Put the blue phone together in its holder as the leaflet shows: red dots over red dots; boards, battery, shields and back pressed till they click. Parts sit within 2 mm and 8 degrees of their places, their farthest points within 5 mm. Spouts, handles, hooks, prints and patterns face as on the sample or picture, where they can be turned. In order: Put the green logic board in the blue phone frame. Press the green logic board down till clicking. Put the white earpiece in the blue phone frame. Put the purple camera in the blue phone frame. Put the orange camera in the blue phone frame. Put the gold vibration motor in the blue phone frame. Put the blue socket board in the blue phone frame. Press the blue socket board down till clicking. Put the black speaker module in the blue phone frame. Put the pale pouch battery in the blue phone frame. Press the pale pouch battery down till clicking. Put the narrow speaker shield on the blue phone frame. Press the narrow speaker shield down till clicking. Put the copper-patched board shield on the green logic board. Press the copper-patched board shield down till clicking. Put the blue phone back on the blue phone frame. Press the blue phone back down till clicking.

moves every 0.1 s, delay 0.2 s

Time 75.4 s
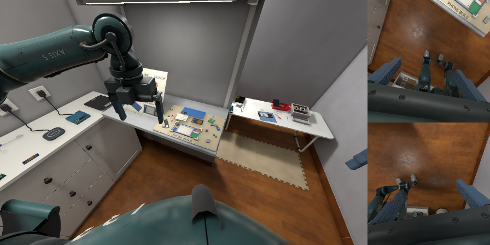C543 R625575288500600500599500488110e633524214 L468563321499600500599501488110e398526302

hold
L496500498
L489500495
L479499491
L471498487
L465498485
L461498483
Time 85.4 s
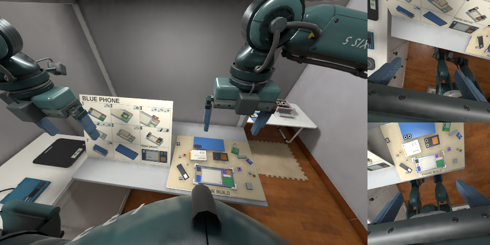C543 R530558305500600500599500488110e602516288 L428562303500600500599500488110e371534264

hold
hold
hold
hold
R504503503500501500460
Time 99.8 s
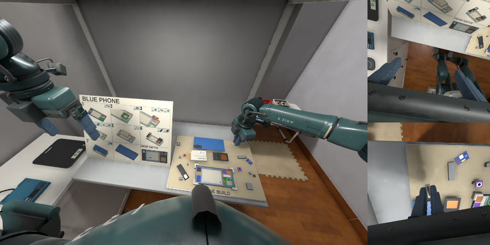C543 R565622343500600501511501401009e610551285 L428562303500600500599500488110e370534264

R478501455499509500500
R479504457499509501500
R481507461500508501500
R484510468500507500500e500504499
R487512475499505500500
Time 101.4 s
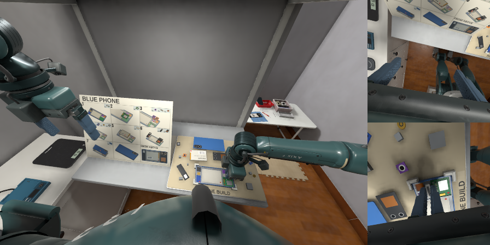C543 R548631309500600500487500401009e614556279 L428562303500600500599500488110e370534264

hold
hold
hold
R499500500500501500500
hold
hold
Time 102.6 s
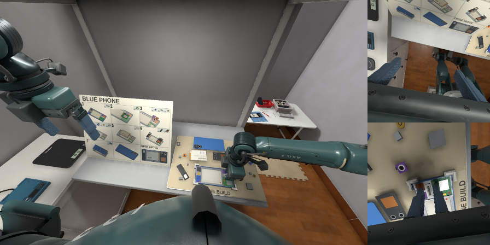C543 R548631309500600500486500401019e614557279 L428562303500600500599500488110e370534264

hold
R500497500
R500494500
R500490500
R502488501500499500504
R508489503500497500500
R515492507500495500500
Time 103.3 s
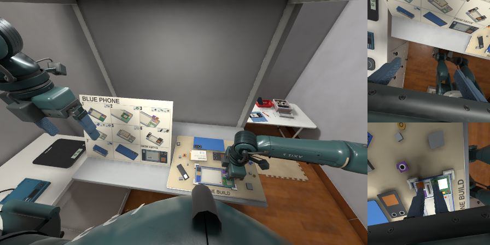C543 R548629309500600500486500401019e614556279 L428562303500600500599500488110e370534264

R524496511500492500500
R530499514500490500500
R528503512500491500500
R521506509500493500500
R511506504
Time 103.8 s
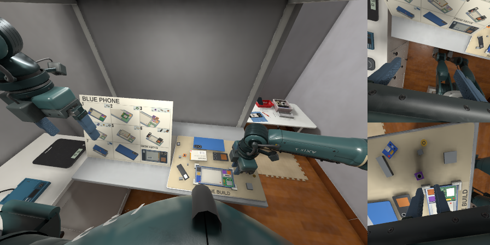C543 R557625313500600500498500400023e619552274 L428562303500600500599500488110e370534264

R504505501
R500503500
hold
hold
hold
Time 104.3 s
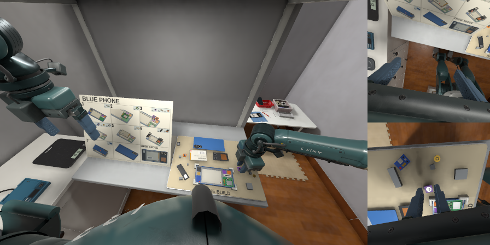C543 R563628315500600500504500400023e621552272 L428562303500600500599500488110e370534264

R500503500
R500506500500499500500
R500506500
R500503500
R500501500
hold
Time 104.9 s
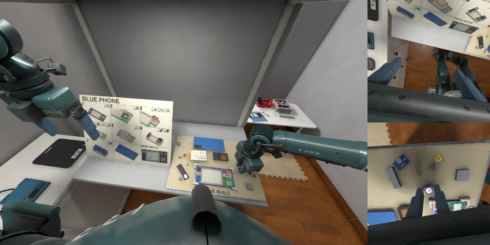C543 R563629315500600500505500400023e620553272 L428562303500600500599500488110e370534264

hold
R500500500500500500491
hold
hold
hold
R500499500
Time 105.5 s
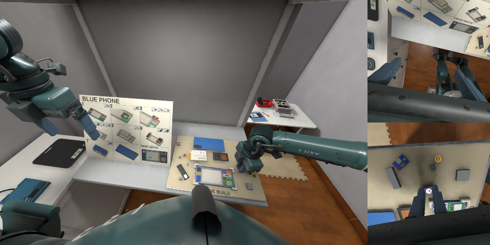C543 R563630315500600500505500400016e620553272 L428562303500600500599500488110e370534264

R500496500
R500493500
R500490500
R496490499500502500500
R488491498500504500500
R477493497500507500500
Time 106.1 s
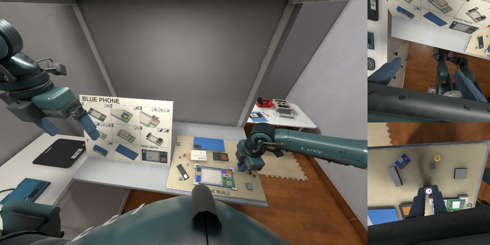C543 R563626315500600500504500400016e621552272 L428562303500600500599500488110e370534264

R467496496500510500500
R465501495500510500500e482504521
R472506496500508500500
R483509497500505500500
R493512498
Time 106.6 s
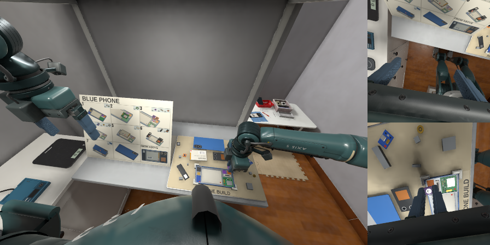C543 R549624313500600500490500401016e615553279 L428561303500600500599500488110e371534264

R499512500
R500509500
R500505500
hold
hold
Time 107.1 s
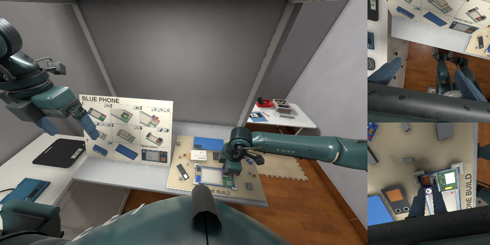C543 R545630313500600500487500401016e611556282 L428561303500600500599500488110e370534265

hold
R500500500500500500509
hold
hold
hold
hold
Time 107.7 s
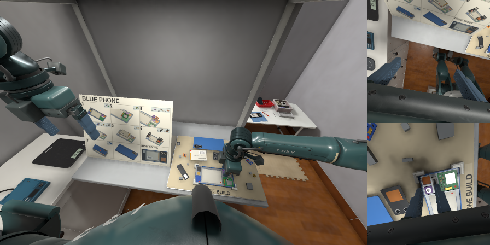C543 R546630313500600500487500401025e611556282 L428561303500600500599500488110e371534265

hold
R500498500
R500495500
R500492500
R499490501500500500475
R493488504500500503500
R484487507501500507500
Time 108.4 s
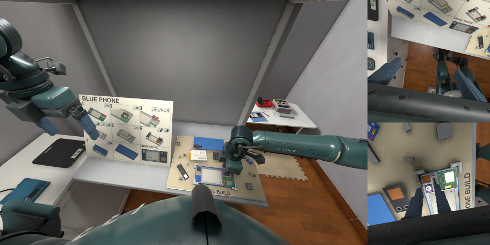C543 R545627313500600500487500401025e612555282 L428561303500600500599500488110e370534265

R474488513502500510500
R466491516502500513500
R460494520502500516500
R456496521502500518500
R454499522502500519500
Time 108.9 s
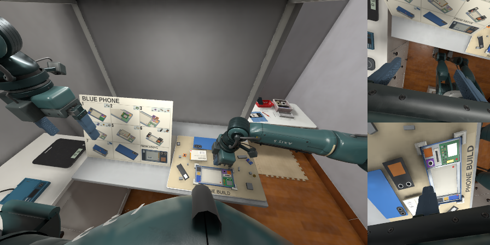C543 R533622319483598503487500401000e609555284 L428561303500600500599500488110e371534265

R454503522503500519500
R458506521503500517500
R463508518502500515500e483516505
R471511514502500512500
R479512510502500509500
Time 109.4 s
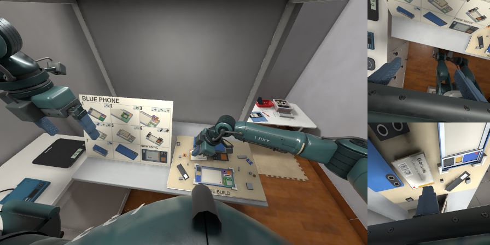C543 R510623330452588506487500401000e600564288 L428561303500600500599500488110e371534265

R489508505501500505500
hold
hold
hold
hold
R497505501
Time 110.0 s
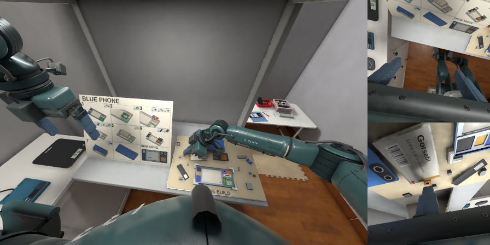C543 R502626334443582508487500401000e595570289 L428562303500600500599500488110e370534265

R494510502
R494510501
R496507501
R499505503
R502503507
R504503513
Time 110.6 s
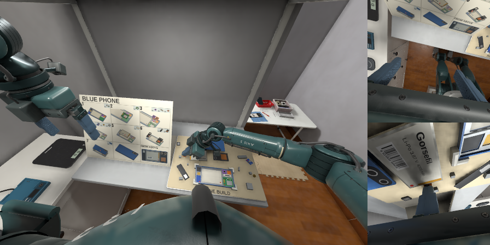C543 R500630334443582508487500401000e593571289 L428562303500600500599500488110e370534264

R505503517
R505503520
R506503521
R506503522
R506503522
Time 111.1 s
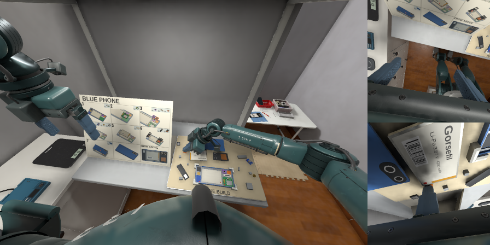C543 R501630341443582508487500401000e590571291 L428562303500600500599500488110e370534265

R506503521
R505503519
R505503515
R504503511
R502498506
